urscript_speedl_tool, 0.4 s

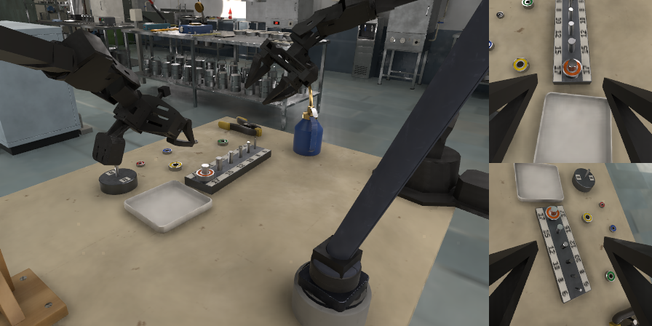R 34 188 760, -67 71 -19, -58 -35 73, 64. L -127 250 629, 42 72 55, 78 3 -62, 64. Camera 383, 1 43 90, 100 -2 0

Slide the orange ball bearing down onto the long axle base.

speedl(in_tool([0.000, 0.000, 0.000, 0.00, 0.00, 0.00]), a=5) # right
rq_move(7) # right
speedl(in_tool([0.005, 0.002, -0.051, -0.01, 0.05, 0.00]), a=5) # left
rq_move(11) # left
